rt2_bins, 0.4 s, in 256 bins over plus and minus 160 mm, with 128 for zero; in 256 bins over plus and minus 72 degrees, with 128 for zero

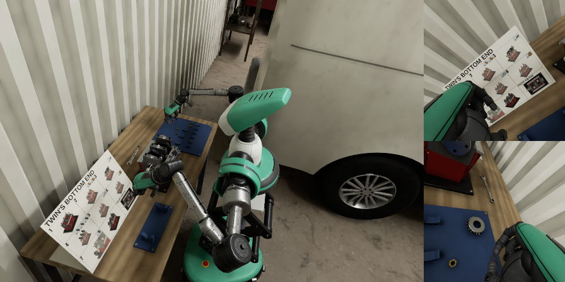R 542 -402 75, 1 -1 -100, 64 77 0, 3, tips 18 33 107, 18 59 108, 6 44 66, -10 40 58, -21 40 53. L 381 339 282, -1 1 -100, -100 1 1, 22, tips 15 -21 124, 15 -73 125, 6 -43 74, -10 -40 66, -21 -39 60. Base. Camera 96 935 1112, 9 -77 -63, -96 -23 14

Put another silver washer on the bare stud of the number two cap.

0 111 196 182 128 128 128 255 128 128 127 128 128 128 128 129 127 128 128 128 128 129 127 128 128 128 128 128 128 196 128 128 128 128 128 128 128 128 128 128 128 128 128 128 128 128 128 128
